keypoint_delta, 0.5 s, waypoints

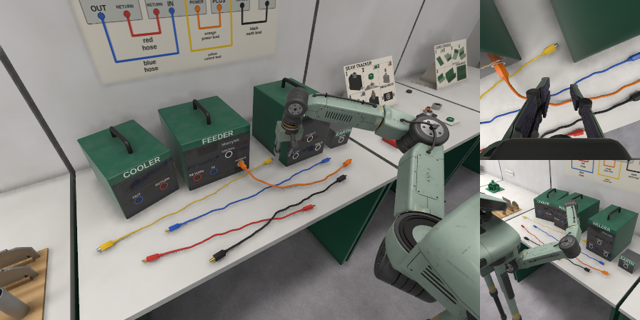R 167 567 738, -3 97 23, 99 0 11, 36. Base. Camera 1552, 0 63 77, 100 0 0

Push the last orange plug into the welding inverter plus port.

R684512543541500527527500460 B500500500
